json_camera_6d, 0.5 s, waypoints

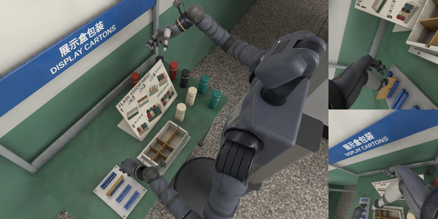R -38 -281 975, -47 88 3, -67 -38 64, 96, tips 15 -12 123, 21 106 124, 4 106 125, -13 107 122, -28 104 102. L -186 316 1086, -42 61 67, 56 76 -34, 15, tips 15 -32 125, 24 -62 125, 6 -62 126, -10 -40 66, -22 -39 60. Base. Camera 2024, 4 -53 -85
{"right": {"position": [-0.038, -0.281, 0.975], "rotation": [-0.576, -0.285, -0.766, -0.668, -0.376, 0.642], "gripper": 0.096, "thumb": [0.015, -0.012, 0.123], "index": [0.021, 0.106, 0.124], "middle": [0.004, 0.106, 0.125], "ring": [-0.013, 0.107, 0.122], "little": [-0.028, 0.104, 0.102]}, "left": {"position": [-0.186, 0.316, 1.086], "rotation": [0.712, -0.233, 0.662, 0.560, 0.757, -0.336], "gripper": 0.015, "thumb": [0.015, -0.032, 0.125], "index": [0.024, -0.062, 0.125], "middle": [0.006, -0.062, 0.126], "ring": [-0.010, -0.040, 0.066], "little": [-0.022, -0.039, 0.060]}, "base": [0.000, 0.000, 0.000]}

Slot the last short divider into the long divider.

{"right": {"position": [-0.038, -0.281, 0.975], "rotation": [-0.576, -0.285, -0.766, -0.668, -0.376, 0.642], "gripper": 0.096, "thumb": [0.015, -0.012, 0.123], "index": [0.021, 0.106, 0.124], "middle": [0.004, 0.106, 0.125], "ring": [-0.013, 0.107, 0.122], "little": [-0.028, 0.104, 0.102]}, "left": {"position": [-0.237, 0.351, 1.074], "rotation": [0.523, -0.387, 0.759, 0.771, 0.595, -0.227], "gripper": 0.015, "thumb": [0.015, -0.032, 0.125], "index": [0.024, -0.062, 0.125], "middle": [0.007, -0.061, 0.126], "ring": [-0.010, -0.040, 0.066], "little": [-0.022, -0.039, 0.060]}, "base": [0.000, 0.000, 0.000]}
